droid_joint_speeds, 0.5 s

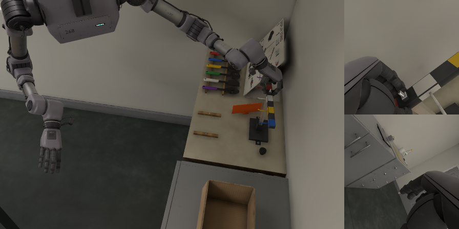R joints -30 15 125 155 42 -162, 368 -283 115, 34 -40 -85, 94 4 35, 96, tips 15 -12 123, 26 105 124, 5 106 125, -16 106 122, -40 102 103. L joints 9 51 87 20 -73 56, 482 659 248, 3 1 -100, -57 -82 -2, 18, tips 15 -32 123, 22 -64 125, 5 -64 125, -12 -43 56, -28 -40 51. Torso joints 577. Base. Camera 1227 -119 1148, -64 27 -72, 40 92 -1

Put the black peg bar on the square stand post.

[0.00, 0.00, 0.00, 0.00, 0.00, 0.00, 0.00, 0.000, 0.000, 0.000, 0.000, 0.000, 0.000, 0.000, 0.000, 0.000, 0.000, 0.000, 0.000, 0.000, 0.000, 0.000, 0.00, 0.00, 0.00, 0.00, 0.00, 0.00, 0.79, -0.009, 0.075, 0.036, 0.004, -0.042, 0.015, 0.000, -0.039, 0.017, 0.000, 0.000, 0.000, 0.000, 0.000, 0.000, 0.000, 0.000, 0.000, 0.000]
